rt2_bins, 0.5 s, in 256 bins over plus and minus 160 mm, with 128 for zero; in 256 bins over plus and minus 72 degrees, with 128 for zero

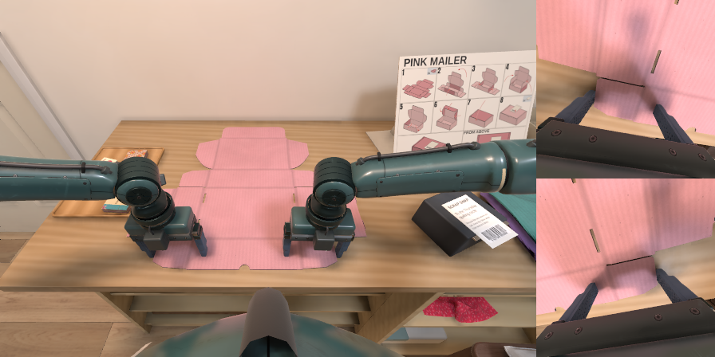R 385 -95 14, 0 3 -100, -1 -100 -3, 101. L 385 194 14, -1 -4 -100, 0 -100 4, 101. Base. Head 0 45. Camera 110 0 502, 71 0 -70, 0 -100 0

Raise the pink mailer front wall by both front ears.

0 128 133 144 120 128 128 23 128 123 144 136 128 128 23 128 128 128 128 128
